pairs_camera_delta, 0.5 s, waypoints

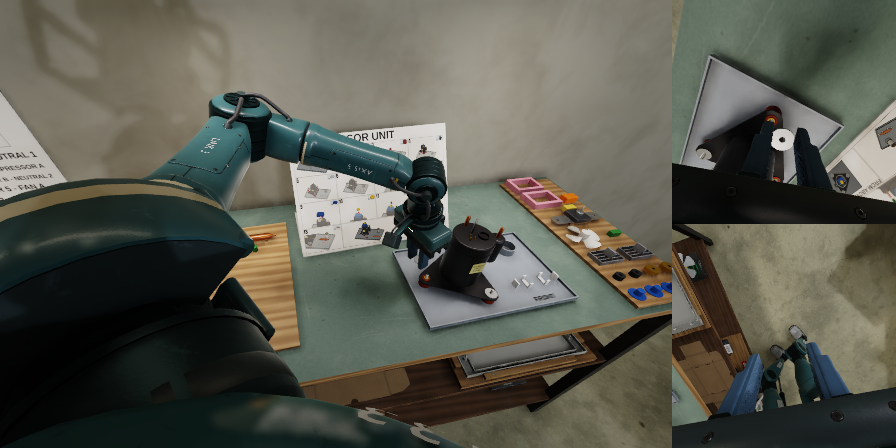R 470 276 102, 0 76 65, 12 65 -75, 48. L 176 73 602, 15 69 71, -47 -58 66, 23. Base. Head 48 41. Camera 552, 0 -75 -66

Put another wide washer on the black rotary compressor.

R: position x=+0 y=+0 z=+0 | L: position x=+28 y=+17 z=+13 rotation rx=+0.2 ry=+3.4 rz=+2.4 grip=-22 | base forward=+0 left=+0 turn_left=+0.0
